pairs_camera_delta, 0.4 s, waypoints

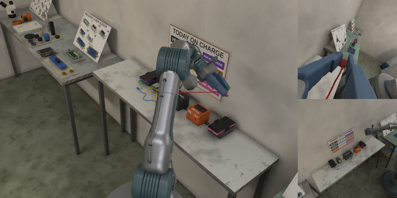R 324 -29 1335, 62 74 -26, -66 32 -68, 14. Base. Camera 2024, 1 -80 -59

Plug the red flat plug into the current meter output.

position x=+5 y=-1 z=-9 rotation rx=+0.0 ry=+0.1 rz=+0.0 grip=-7 | base forward=+0 left=+0 turn_left=+0.0
